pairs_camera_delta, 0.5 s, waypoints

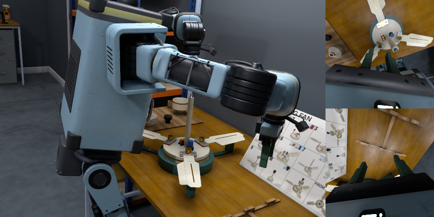R 318 151 1018, -6 94 33, -49 26 -83, 74. L 107 -95 1318, -3 94 33, -10 32 -94, 33. Base. Camera 668, 6 -94 -34

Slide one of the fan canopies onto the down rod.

R: position x=+0 y=-1 z=+0 | L: position x=-7 y=+5 z=+41 rotation rx=+3.0 ry=-32.6 rz=-13.6 grip=+3 | base forward=+0 left=+0 turn_left=+0.0
